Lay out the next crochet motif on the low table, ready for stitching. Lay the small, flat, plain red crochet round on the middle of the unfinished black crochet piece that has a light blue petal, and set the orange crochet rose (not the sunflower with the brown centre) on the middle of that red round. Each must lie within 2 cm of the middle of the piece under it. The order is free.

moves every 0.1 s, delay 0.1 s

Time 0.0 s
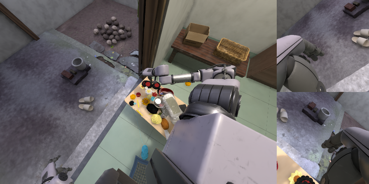C569 R518680351500600500414500552096t515488623i526605624m505606625r484606622l460602603e615607318 L382680196500600500586500448096t515512623i526395624m505394625r484394622l460398603e474645148

hold
Rm500498500
Rm500481499r501490501l500498501
Rm500456485r504458494l505476507
Rm500445462r505437467l511447495
Ri500499500m500458456r504448447l512439467
Rm500482468r501477457l507461453
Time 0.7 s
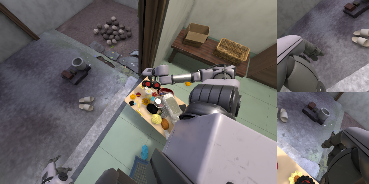C569 R518680351500600500414500552076t515488623i526605624m505553600r489551603l469561606e615607318 L382680196500600500586500448096t515512623i526395624m505394625r484394622l460398603e474645148

Rr500496479l502489465
Ri500501500m500499494r500499493l499502485
Ri500499501m500500496r500500495l500501494
R501504504501501500500t500503501i499492501r500501496
R503511509502502501500t500507501i499488501
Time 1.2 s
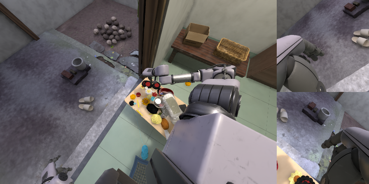C569 R518680351500600500414500552071t515488623i526604625m505544575r489539567l473538561e615607318 L382680196500600500586500448096t515512623i526395624m505394625r484394622l460398603e474645148

R504521512503503501500t500510501i499488500
R504531513504504501500t500511500i499489495
R500540508504505500500t500510498i499490491
R496546501503504500500t500511493i499490487
R490546492501503499500t500511489i499491489
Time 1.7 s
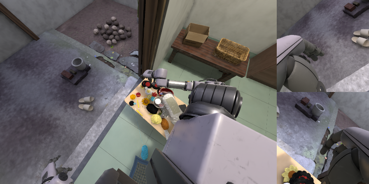C569 R520695357499600506418496557045t515503623i524583619m505544575r489540566l473537560e610624304 L382680196500600500586500448096t515512623i526395624m505394625r484394622l460398603e474645148

R485545485499501499500t500510486i499491493
R480539480t500510490i499490497
R477535477498499500500t500510495i499491499
R475530475497498500500t500511499
R475526475497497500500t500505500i499495500
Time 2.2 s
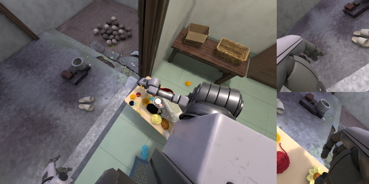C569 R510717348500600503418498557021t515520609i523568610m505544575r489540566l473537560e592644284 L382680196500600500586500448096t515512623i526395624m505394625r484394622l460398603e474645148

R478520478498497500500t500502500
R482514482498498500500t500501500
R489508489t500502500
Rt500503500
R500501500t500501499i500498499
